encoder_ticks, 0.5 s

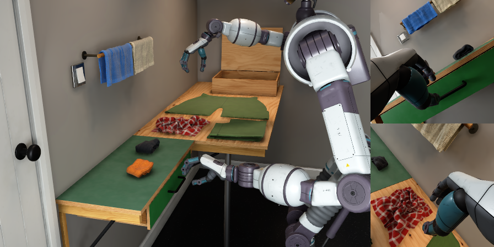R joints 66 76 -33 106 84 -67 -2, 674 -466 1091, 0 0 -100, 91 42 0, 60, tips 21 17 153, 30 98 154, 6 98 154. L joints -4 32 -22 120 -82 -28 100, 518 181 765, 77 -7 -64, -63 6 -77, 36, tips 21 -30 153, 30 -86 155, 6 -86 155. Torso joints 486. Base. Camera 105 1658 1491, 27 -91 -31, -96 -28 -2
2795,2916,1670,3249,3008,1291,2028,60,21,17,153,30,98,154,6,98,154,2007,2413,1795,3413,1119,1729,3186,36,21,-30,153,30,-86,155,6,-86,155,486,0,0,2048

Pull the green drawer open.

2796,2916,1670,3249,3008,1290,2028,60,21,17,153,29,98,154,6,98,154,2025,2402,1760,3348,946,1669,3344,36,21,-30,153,30,-86,155,6,-85,155,486,0,0,2048
